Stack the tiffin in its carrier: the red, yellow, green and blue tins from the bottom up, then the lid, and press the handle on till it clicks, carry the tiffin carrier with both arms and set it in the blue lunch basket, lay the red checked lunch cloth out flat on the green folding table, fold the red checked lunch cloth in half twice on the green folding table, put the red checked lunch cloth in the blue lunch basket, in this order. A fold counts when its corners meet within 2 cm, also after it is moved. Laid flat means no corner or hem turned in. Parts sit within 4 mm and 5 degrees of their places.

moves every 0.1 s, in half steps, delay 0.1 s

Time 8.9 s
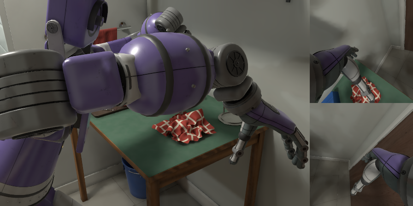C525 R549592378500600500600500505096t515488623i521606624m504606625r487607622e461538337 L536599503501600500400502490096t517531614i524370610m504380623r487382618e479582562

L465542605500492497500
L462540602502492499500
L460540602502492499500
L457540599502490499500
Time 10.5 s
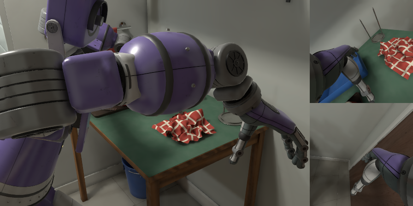C525 R550592378500600500600500505096t515488623i521606624m504606625r487607622e461538337 L491633583508600503406509466096t517531614i524370610m504380623r487382618e395558561

L423538576500492497500e484486485
L417540576502490499500e473510484
L416538574502490499500
L418536570502492499500
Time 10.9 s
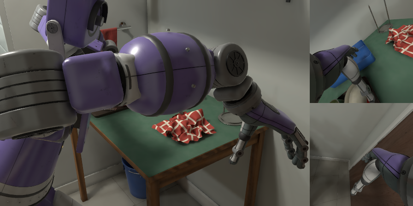C525 R550592378500600500600500505096t515488623i521606624m504606625r487607622e461538337 L474642598509599504409510460096t517531614i524370610m504380623r487382618e389560558

L424534562502494499500
L440528547502496499500
L458520534
L479510519500498500500
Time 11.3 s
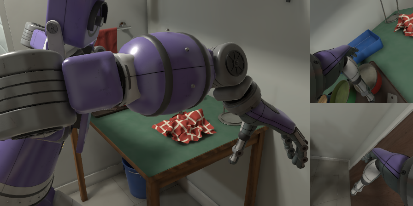C525 R549592378500600500600500505096t515488623i521606624m504606625r487607622e461538337 L460648610511599505411512457096t517531614i524370610m504380623r487382618e381574554

hold
hold
hold
hold
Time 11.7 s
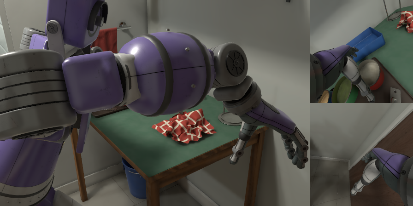C525 R550592378500600500600500505096t515488623i521606624m504606625r487607622e461538337 L458649611511599505411512456096t517531614i524370610m504380623r487382618e381575554

R500498497
R504496489502502499500
R506492476503502495500
R507490462506504492500
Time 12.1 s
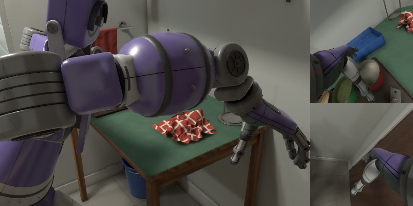C525 R550591376502600501600498504096t515488623i521606624m504606625r487607622e460540336 L458649611511599505411512456096t517531614i524370610m504380623r487382618e381575554

R507488451506504489500e475528477 L499500498
R508488442508504488500e472534474
R510490433509504486500e471548470
R510496424511506485500e472560468
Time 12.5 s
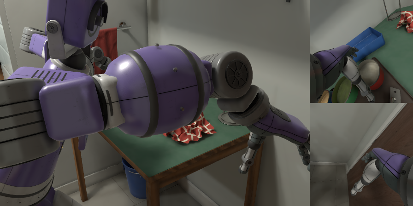C525 R552588365510599507599490501096t515488623i521606624m504606625r487607622e454547331 L458649611511599505411512456096t517531614i524370610m504380623r487382618e381575554

R512504420512506484500e472572468
R512512423514504482500e476584470
R516524427514502482500e483592475
R522536438514500482500e494602481
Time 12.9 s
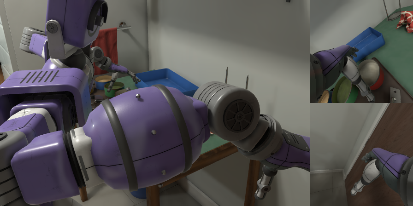C525 R556591349522596516597478497096t515488623i521606624m504606625r487607622e450564325 L458649611511599505411512456096t517531614i524370610m504380623r487382618e381575554

R530548455517496483500e509606489
R540558476514492482500e524610500
R552566499514490482500e539614511
R566560530511486482500e558604524
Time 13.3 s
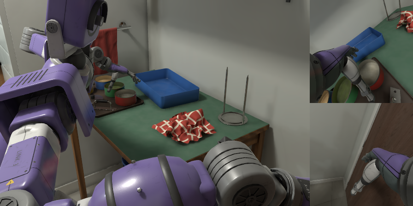C525 R564601344533590528594466498096t515488623i521606624m504606625r487607622e454587324 L458649611511599505411512456096t517531614i524370610m504380623r487382618e381575554

R577562560508480482500e574596536
R588550591504476480500e586586549
R596538624501470477500e601574563
R598520654497466476500e609556575
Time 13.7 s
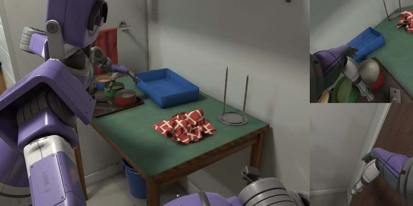C525 R579611358538585537589456510096t515488623i521606624m504606625r487607622e466602331 L458649611511599505411512456096t517531614i524370610m504380623r487382618e381575554

R591504676496466477500e609536585
R579502699500468484500e607522595
R564504721503468492500e601512603
R544502725505470496500e591502606
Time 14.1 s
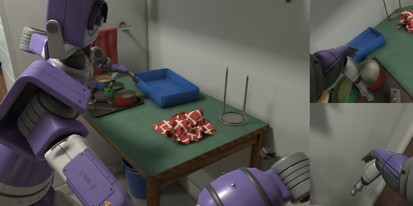C525 R597613396539580546578445531096t515488623i521606624m504606625r487607622e489610348 L458649611511599505411512456096t517531614i524370610m504380623r487382618e381575554

R527492727502470496500e580490608
R510484720500470494500e568480608 L500500500
R495478712496472493500e560474607
R483476702493474492500e549470604
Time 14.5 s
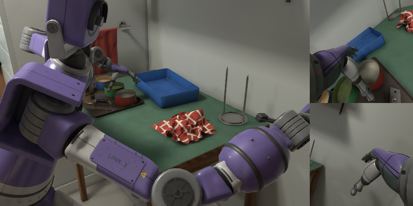C525 R600610448530579554565442549096t515488623i521606624m504606625r487607622e509607376 L458649611511599505411512456096t517531614i524370610m504380623r487382618e381575554

R473474684492476491500e538466597
R466474664492478491500e528464590
R462474645491480489500e520464581
R461478628491482489500e514464570
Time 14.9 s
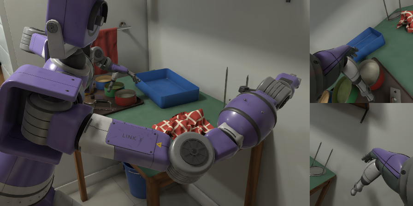C525 R594605484526581553552442562096t515488623i521606624m504606625r487607622e515599396 L458649611511599505411512456096t517531614i524370610m504380623r487382618e381575554

R462482602491486489500
R466482583494488490500
R473488563493490492500
R479492548495492494500e502482530
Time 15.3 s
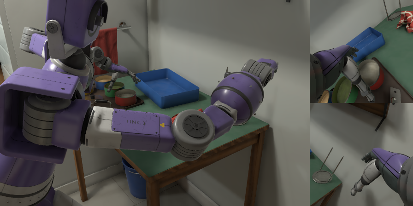C525 R586601502527582551542442570096t515488623i521606624m504606625r487607622e516594407 L458649611511599505411512456096t517531614i524370610m504380623r487382618e381575554

R488494529
R495498512499498498500
hold
hold
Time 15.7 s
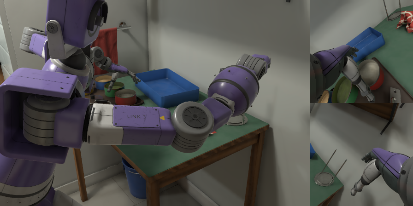C525 R585601506527582550539443572096t515488623i521606624m504606625r487607622e517592409 L458649611511599505411512456096t517531614i524370610m504380623r487382618e381575554

L509506495
L518516490
L518532490
L510546496
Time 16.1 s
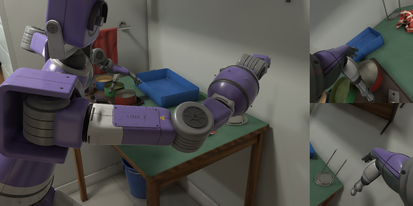C525 R585601506527582550539443572096t515488623i521606624m504606625r487607622e517592409 L461652610511599505411512456096t517531614i524370610m504380623r487382618e383574555

L503546500
L502540499
L500530500
L500522500
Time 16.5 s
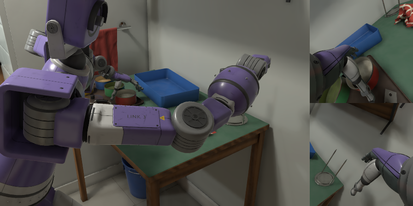C525 R585601506527582550539443572096t515488623i521606624m504606625r487607622e517592409 L461661610511599505411512456096t517531614i524370610m504380623r487382618e385579557

L500514500
hold
L500500500
hold
Lt499498502m500509502r501508503
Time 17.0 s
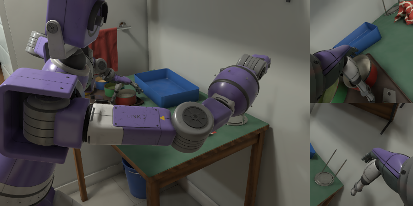C525 R585601506527582550539443572096t515488623i521606624m504606625r487607622e517592409 L461662610511599505411512456096t517531614i524370610m504380623r487382618e385580557

Lt499491505m500519504r501517505
Lt498483508m500525505r500520505
Lt498472507m500521502r500516503
Lt497470506m500518500r500513500
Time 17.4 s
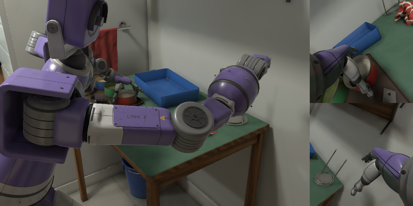C525 R585601506527582550539443572096t515488623i521606624m504606625r487607622e517592409 L461662610511599505411512456096t516520620i524370610m504397627r487399622e385580557

Lt494469504m500523500r501517501
Lt492472501r501519501
Lt496477501m501524500
Lt499476502m501522500r502517501
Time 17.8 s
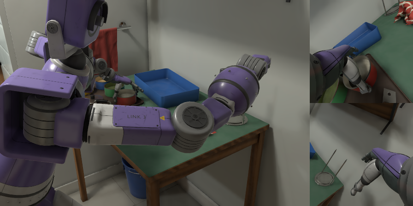C525 R585601506527582550539443572096t515488623i521606624m504606625r487607622e517592409 L461662610511599505411512456096t516512621i524370610m503398627r485400622e385580557

Lt497477502
hold
hold
L500480500
L500454500
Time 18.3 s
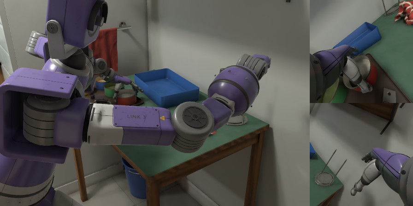C525 R585601506527582550539443572096t515488623i521606624m504606625r487607622e517592409 L461662610511599505411512456096t518512621i524370610m503398627r486400622e385579557

L502422499
L509400495
L537408481
L565432464500498500500
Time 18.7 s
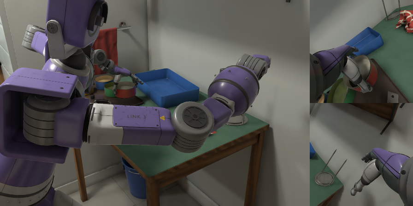C525 R585601506527582550539443572096t515488623i521606624m504606625r487607622e517592409 L462648609511599505411512456096t518512621i524370610m503398627r486400622e383572555

L581466456e565412525
L582482451500498500500e571428526
L581490450e548482524
L588490446499498498500
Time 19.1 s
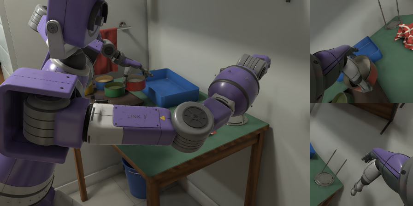C525 R585601506527582550540443572096t515488623i521606624m504606625r487607622e517592409 L478639600510599506411511455096t519511621i524370610m503398627r485400622e396555560

L597486447
L601484445502496499500
L601484443
L603484441
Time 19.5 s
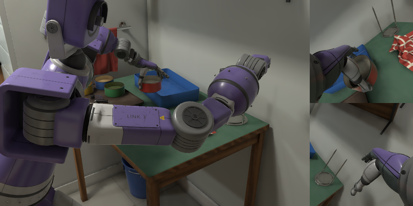C525 R585601506527582550539443572096t515488623i521606624m504606625r487607622e517592409 L498636589510599506412512453096t519511622i524370610m502398627r485400622e404565568

L601486443500498500500
L601488443
L604490440499496498500
L601492443
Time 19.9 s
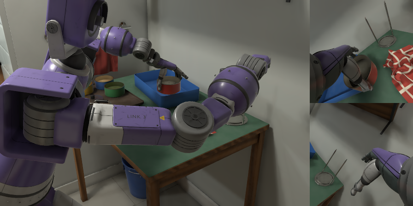C525 R585601506527582550539443572096t515488623i521606624m504606625r487607622e517592409 L520634577510599506413512452096t519510622i524370610m502397627r485400622e423573574

L603496439502498499500
L602502440502498499500
L602510440
L597522447500498500500e612536479
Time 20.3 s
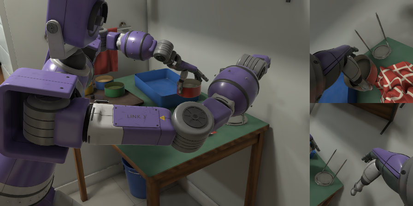C525 R585601506527582550539443572096t515488623i521606624m504606625r487607622e517592409 L541634565511599506414512450096t520510622i524370610m502397627r485399622e446583574

L595538451
L592552462502498499500
L588570470
L580576488
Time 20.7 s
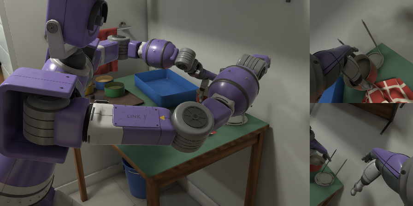C525 R585601506527582550539443572096t515488623i521606624m504606625r487607622e516592409 L561643556510599506415512449096t520508623i524370610m502396627r485398622e467591568

L570574497
L549558502
L530536503
L512518505
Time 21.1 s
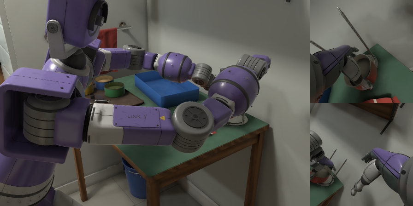C525 R585601506527582550540443572096t515488623i521606624m504606625r487607622e517592409 L574656555510599506415512449096t521508623i524370610m502395627r485398622e477598560

hold
hold
hold
hold
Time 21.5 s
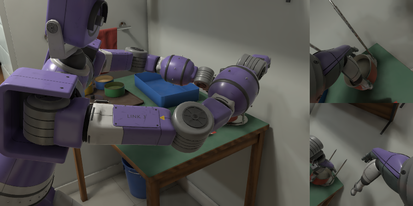C525 R585601506527582550539443572096t515488623i521606624m504606625r487607622e517592409 L575658555511599506415512449096t521508623i524370610m502395627r485398622e477598560

hold
L498498501
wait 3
L515498508500500503500
L530500516500500506500
L538500519e534496475
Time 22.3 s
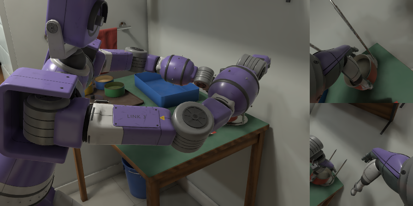C525 R585601506527582550539443572096t515488623i521606624m504606625r487607622e516592409 L577658557510599506415511449096t521508623i524370610m502395627r485398622e480598558

L536502519e533496477
L530506519
L523512514
L512518508
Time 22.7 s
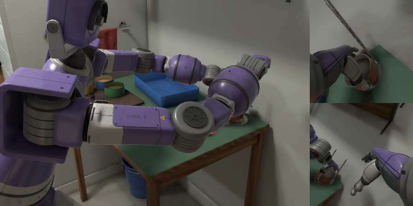C525 R585601506527582550539443572096t515488623i521606624m504606625r487607622e517592409 L584659560508600506415510449096t521508623i524370610m502395627r485398622e485599554

L504520502
L500514500
hold
hold
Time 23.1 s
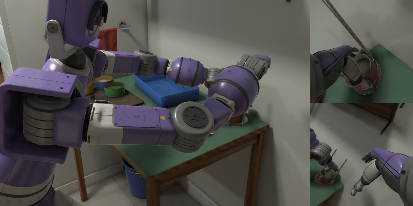C525 R585601506527582550539443572096t515488623i521606624m504606625r487607622e516592409 L585662561509599506415510449096t521508623i524370610m502395627r485398622e486600552

hold
Lt494510498m500484497r498485496
Lt493519493m500479494r497479492
Lt493522491m500476491r497477490
L500502500t497515492m500487495r499486493
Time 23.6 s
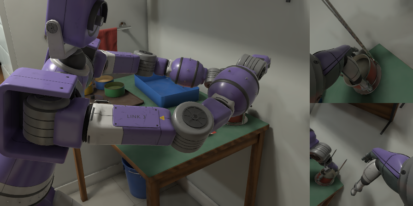C525 R585601506527582550539443572096t515488623i521606624m504606625r487607622e517592409 L585662561508599506415510449096t515521620i524370610m502379624r483382617e486600552

Lm501501501r502500501
Lt499503498m502508503r503507504
Lr503508505
Lt499500500m501504501
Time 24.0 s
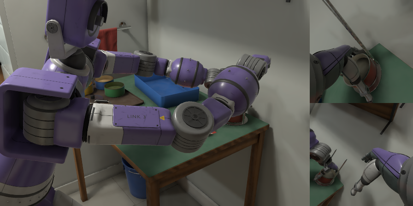C525 R585601506527582550539443572096t515488623i521606624m504606625r487607622e517592409 L585663561508599506415510449096t512531614i524370610m503377622r484379616e486600552

hold
Lr501501500
Lr501500500
hold
L500496500
L500480500
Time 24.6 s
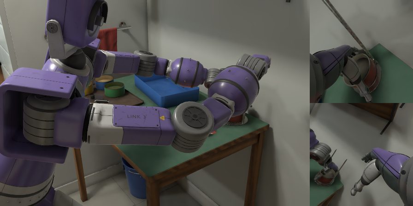C525 R585601506527582550539443572096t515488623i521606624m504606625r487607622e517592409 L585662561508599506415510449096t512530614i524370610m504380623r486382617e486600553

L497460500
L475446490
L449444478
L420456469
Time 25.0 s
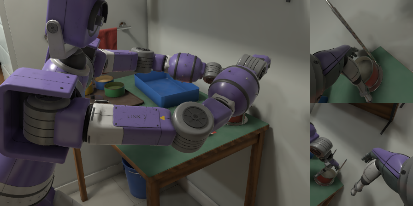C525 R585601506527582550539443572096t515488623i521606624m504606625r487607622e517592409 L580653559509599506415511449096t512530614i524370610m504380623r486382617e481596558

L403472468e427476553
L390486485498496501500e420474552
L388492506498492501500
L389498531500488503500
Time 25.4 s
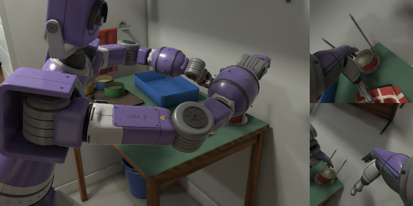C525 R585601506527582550539443572096t515488623i521606624m504606625r487607622e517592409 L559649556509599506416511447096t512530614i524370610m504380623r486382617e465591568

L395498547500486503500
L397500556498484501500
L403502556500486500500
L403502559500486500500
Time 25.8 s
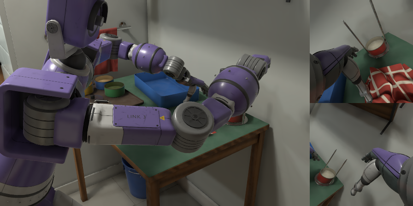C525 R585601506527582550539443572096t515488623i521606624m504606625r487607622e517592409 L538648566508599507422511438096t512530614i524370610m504380623r486382617e446585574

L403502559498486501500
L401500560498486501500
L404500558500486500500
L406500559501486502500e420460491
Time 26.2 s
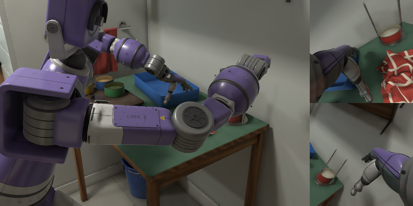C525 R585601506527582550539443572096t515488623i521606624m504606625r487607622e517592409 L518648578508599508429511431096t512530614i524370610m504380623r486382617e428575575

L403502559501486502500
L404500558500484500500
L401500560500484500500
L404500558498486501500
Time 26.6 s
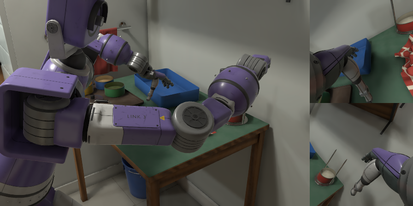C525 R585601506527582550539443572096t515488623i521606624m504606625r487607622e517592409 L497648590507599509436512424096t512530614i524370610m504380623r486382617e412567571

L404500558500486500500e437468470
L406500559500486500500e441474469
L406500559500486500500
L403500559500486500500
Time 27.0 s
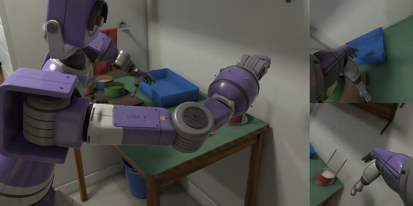C525 R585601506527582550539443572096t515488623i521606624m504606625r487607622e517592409 L477648602506599510444511418096t512530614i524370610m504380623r486382617e400561564

L404500558500486500500
L404500561500484500500
L403500562501484502500
L403500559500486500500
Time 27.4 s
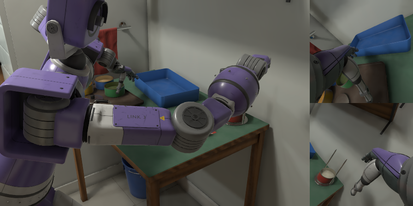C525 R585601506527582550539443572096t515488623i521606624m504606625r487607622e517592409 L457648614505599510453512412096t512530614i524370610m504380623r486382617e392556559

L403500559500486500500
L403500559500486500500
L403500559501484502500
L403500559500484500500
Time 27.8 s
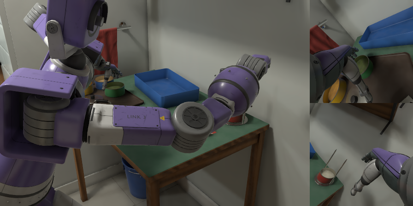C525 R585601506527582550539443572096t515488623i521606624m504606625r487607622e517592409 L437648626504599511463512408096t512530614i524370610m504380623r486382617e390554556

L404500558500486500500
L401500560500486500500
L406500559501486502500
L409500557501486502500
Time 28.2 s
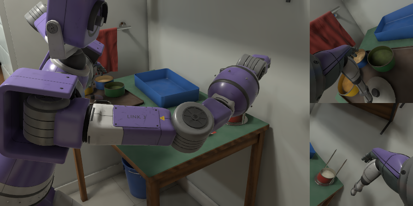C525 R585601506527582550539443572096t515488623i521606624m504606625r487607622e517592409 L419648637504599511471511405096t512530614i524370610m504380623r486382617e391554556

L413500553501486502500
L432500541502488499500
L454500530502492499500
L476500516
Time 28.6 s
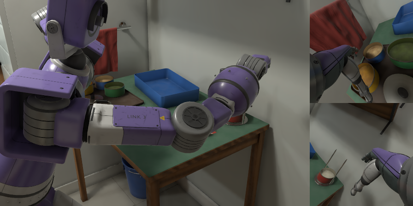C525 R585601506527582550539443572096t515488623i521606624m504606625r487607622e517592409 L402648647503599512480512403096t512530614i524370610m504380623r486382617e396557561

hold
hold
hold
L497518503
